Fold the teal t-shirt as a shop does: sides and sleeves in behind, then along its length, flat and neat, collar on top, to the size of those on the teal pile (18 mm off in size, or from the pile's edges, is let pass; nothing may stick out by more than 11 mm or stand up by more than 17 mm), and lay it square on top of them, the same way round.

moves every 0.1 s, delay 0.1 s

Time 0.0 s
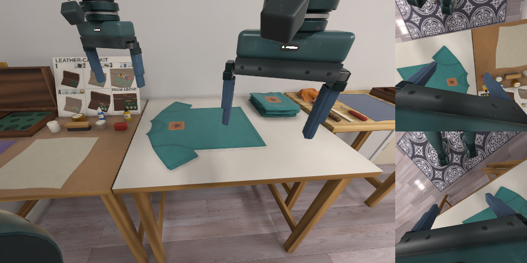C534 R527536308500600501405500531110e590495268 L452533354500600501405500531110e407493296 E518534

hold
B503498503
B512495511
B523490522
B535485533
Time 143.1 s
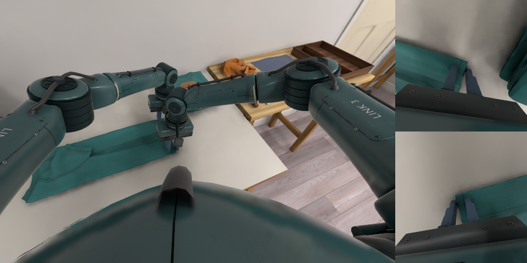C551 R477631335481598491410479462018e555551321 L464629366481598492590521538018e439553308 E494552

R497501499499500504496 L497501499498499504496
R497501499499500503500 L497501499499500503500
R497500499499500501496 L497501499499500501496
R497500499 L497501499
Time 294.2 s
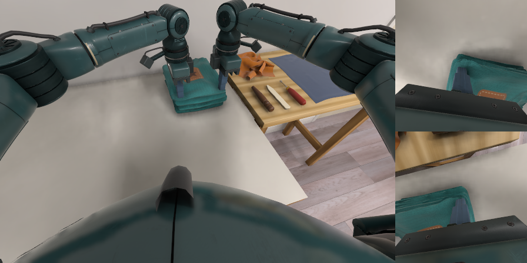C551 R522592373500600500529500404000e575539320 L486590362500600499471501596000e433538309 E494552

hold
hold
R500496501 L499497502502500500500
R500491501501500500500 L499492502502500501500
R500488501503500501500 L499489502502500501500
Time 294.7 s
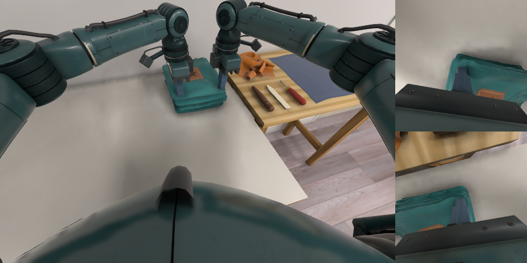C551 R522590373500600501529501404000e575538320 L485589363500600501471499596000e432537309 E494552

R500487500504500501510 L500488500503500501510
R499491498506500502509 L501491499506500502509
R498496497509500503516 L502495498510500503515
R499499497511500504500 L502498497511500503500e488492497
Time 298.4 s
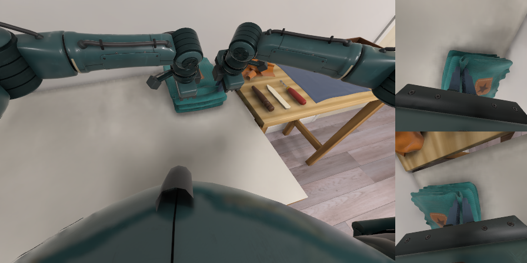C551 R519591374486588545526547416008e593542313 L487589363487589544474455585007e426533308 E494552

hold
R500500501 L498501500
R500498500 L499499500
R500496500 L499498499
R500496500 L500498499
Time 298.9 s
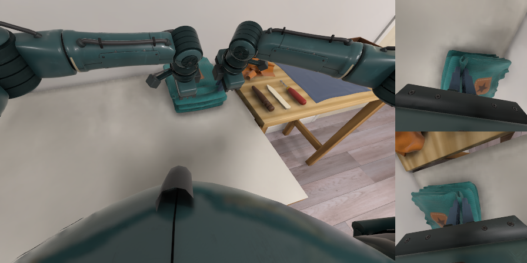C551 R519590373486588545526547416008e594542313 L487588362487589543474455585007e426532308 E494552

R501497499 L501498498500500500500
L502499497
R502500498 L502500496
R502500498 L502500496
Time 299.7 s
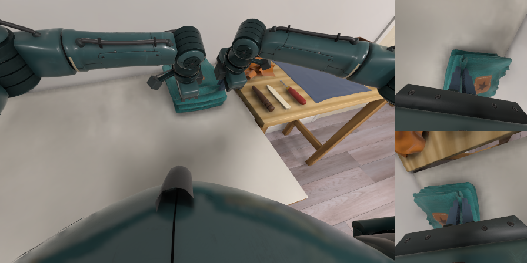C551 R521589372486588545526547416007e595541312 L489588359487589544474455585006e426532308 E494552

hold
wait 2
R501500499 L500501500
R501500498
R502501498 L501501500
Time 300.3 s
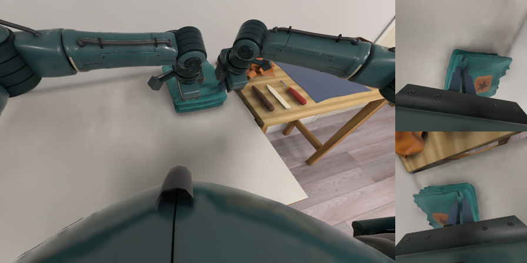C551 R521589371486588545526547416007e596541311 L489588359487589543474455585006e427532308 E494552

R502501498
R501502499 L500502500
R500503499500500500511 L500504500500500500512
R500504498 L500504498
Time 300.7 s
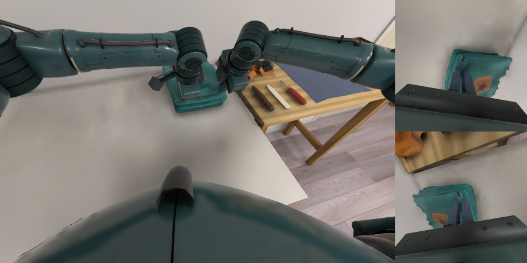C551 R522590371486588545526547416007e596542311 L489588359487589544474455585006e427532308 E494552

R501504496500500500520 L501504496500500500519
R502503495 L501503495
R502503494500500500515 L502503494500500500515
R502503494 L502503494
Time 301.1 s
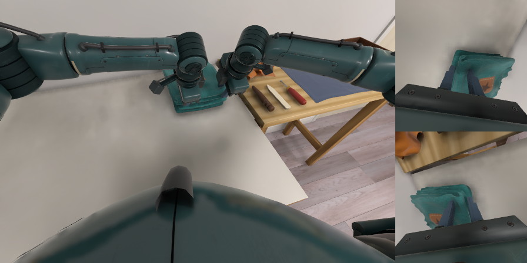C551 R522591369486588545526547416034e598543310 L490590357487589544474455585034e427533308 E494552

R502502495 L502502495
R501497496 L501497496
R500491497 L501491497
R500486498e501489500 L501486498
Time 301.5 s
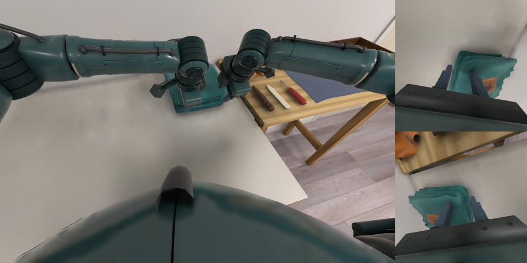C551 R523591367486588545526547416042e599543310 L490590355487589544474455585042e427533308 E494552

R501484499e501488500 L500484499
R501483499e500493500 L500483499
R501484498e499493501 L501483498
R501486498e500494501 L501485499
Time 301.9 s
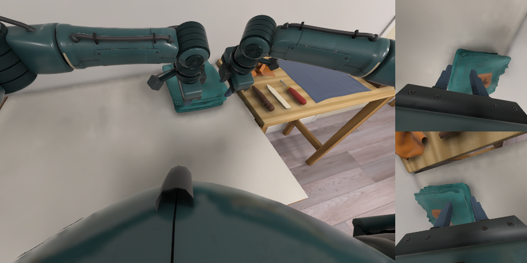C551 R523584366486588545526547416042e599538310 L491583355487589543474455585042e426529307 E494552

R500489499e500496500 L500489499
R500493499 L500494499
hold
L500500500
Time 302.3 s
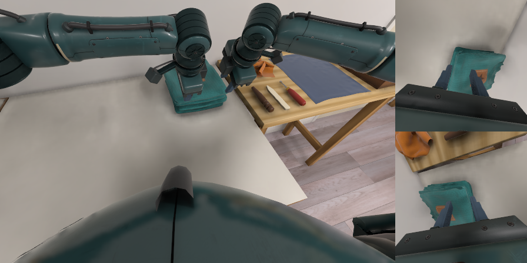C551 R523581365486588545526547416042e599538309 L491579354487589544474455585042e426527307 E494552

hold
R500500501499500499496 L500499502500499500500
R500500502497500499500 L496499508500495497500
R499501503495500499491 L492498515501492493500
R499501503493500498500 L490498518502490492500
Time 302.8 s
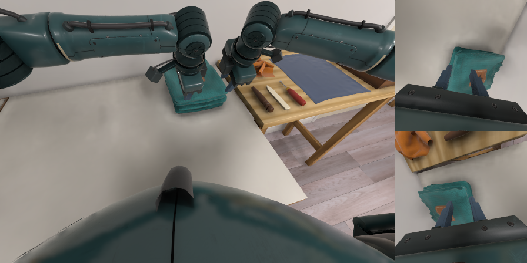C551 R523581366487590542526544414034e598537310 L489579356488589543468455584042e425528307 E494552

R499500503492500497493 L491498518501490492500
R499500504491500497500 L491498518501490492500
R498501504490500497493 L491498518502490492500
R498500504489500497500 L491498518502489492500
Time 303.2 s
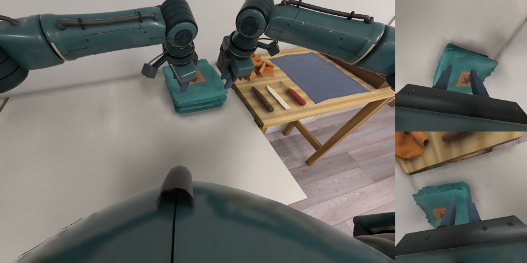C551 R523581367490594532528534410025e594536313 L486578363492590543453458578042e423530307 E494552

R499500505489500497493 L491498518501489492500
R499500505490500497500 L491497518501490492500
R499501504490500497497 L491498518501490492500
R499501504490500497500 L491498518502490492500
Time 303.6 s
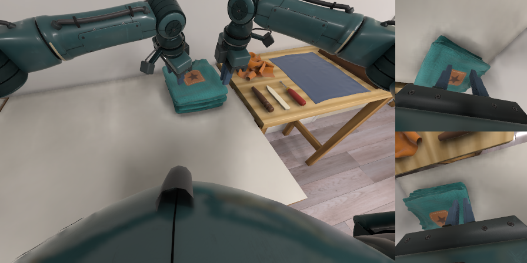C551 R522581369495599515529515406006e584535317 L481577372496590544435465567042e421532306 E494552

R499501504491500497495 L491498517502490493500
R499500504493500497500 L492499515501491494500
R499501503494500498500 L495501513501493494500
R500504502 L496502513501493494500
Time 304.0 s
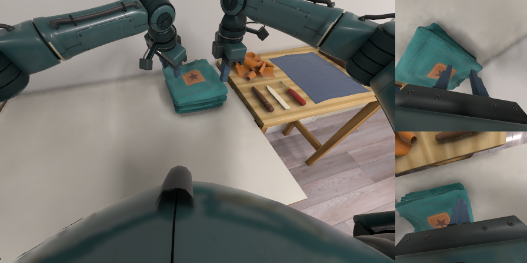C551 R522581371499600503529503404000e578535319 L478576379499589545423470557042e421534306 E494552

R500507500 L494502514501492494500e502501501
R500509500 L494503516502491493500e502501501
R500511500e501503500 L493503518502490492500
R500512500e501501500 L493503519501489492500
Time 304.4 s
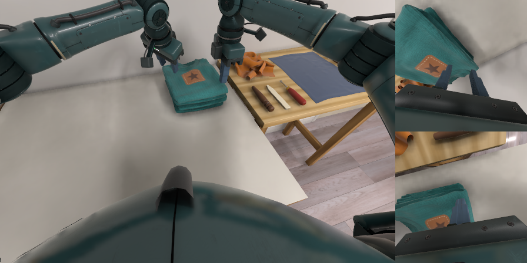C551 R522584371500600500529500404000e576535319 L475576386503588547413479545042e421534307 E494552

R500512500 L493502519501489492500
R500512500 L493504519502490492500
R500511500 L492502519502490492500
R500510500 L493503517501490492500
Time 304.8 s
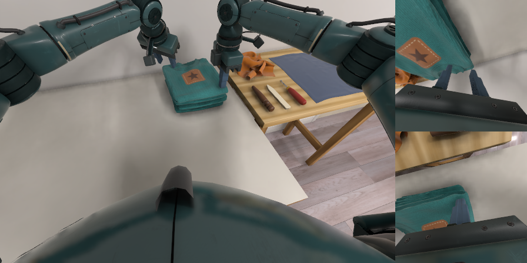C551 R522589371500600500529500404000e577538319 L472578394506587550405489530042e424537307 E494552

R500508500 L494503516501491493500
R500504500 L495502514502492494500
L496501511502494495500
L498501506
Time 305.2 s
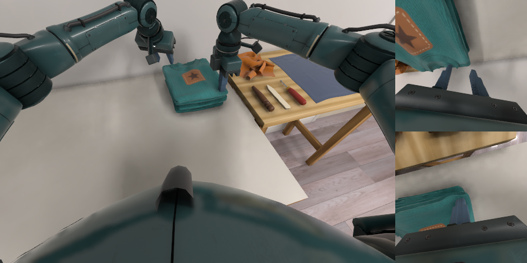C551 R522592371500600500529500404000e577539319 L469579401508585552401499517042e426539308 E494552

L499501502500499500500
hold
hold
L499504500
